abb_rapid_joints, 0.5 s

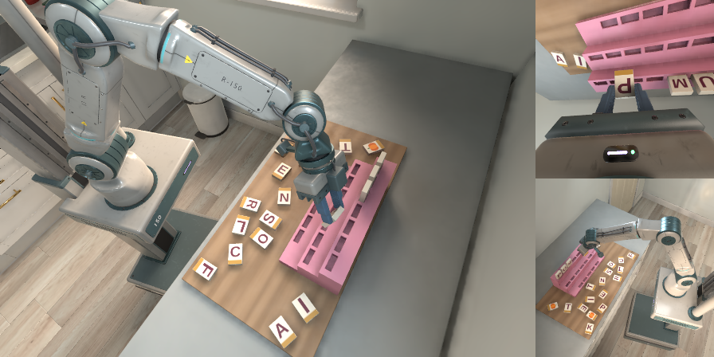R joints -14 28 -10 93 -19 42 38, 661 0 175, 34 -27 -90, 37 92 -13, 35. Torso joints 512. Base. Camera 670 -281 718, -26 50 -83, 95 30 -11
MoveAbsJ [-13.7,27.6,-9.9,93.3,-19.2,42.3,38.1], vmax, fine, tool0;
g_MoveTo 34.8;
Set_torso [512.0];
Set_base [0.0,0.0,0.0];

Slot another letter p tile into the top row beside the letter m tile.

MoveAbsJ [-26.2,27.8,-21.5,102.0,-32.9,14.2,54.4], vmax, fine, tool0;
g_MoveTo 25.8;
Set_base [0.1,0.0,0.0];
